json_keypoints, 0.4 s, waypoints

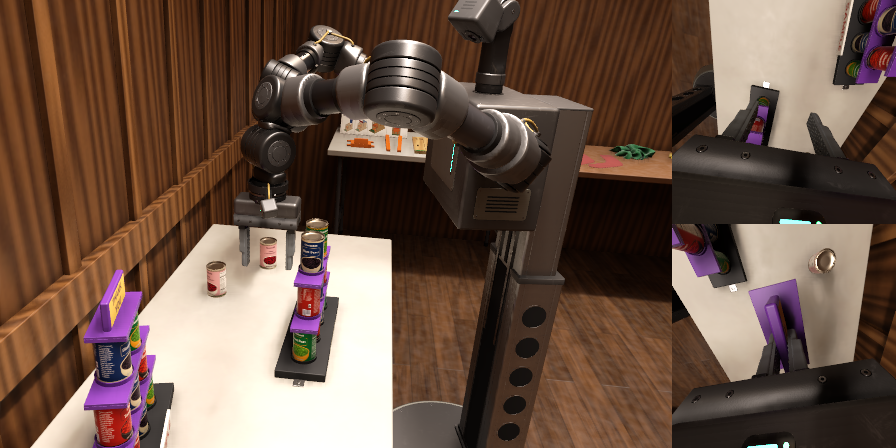R 555 -157 291, 1 0 -100, 99 -11 1, 12. L 530 338 312, 0 -1 -100, 99 -16 0, 69. Base. Camera 489 1242 750, -8 -92 -37, -100 7 6
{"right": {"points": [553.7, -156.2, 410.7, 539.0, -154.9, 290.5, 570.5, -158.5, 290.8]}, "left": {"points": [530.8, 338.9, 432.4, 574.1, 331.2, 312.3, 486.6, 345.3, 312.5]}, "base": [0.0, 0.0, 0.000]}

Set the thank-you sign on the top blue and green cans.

{"right": {"points": [515.0, -66.8, 445.8, 505.8, -66.0, 325.8, 525.6, -68.6, 325.9]}, "left": {"points": [540.1, 359.3, 432.8, 584.1, 352.3, 312.9, 496.7, 366.4, 312.7]}}
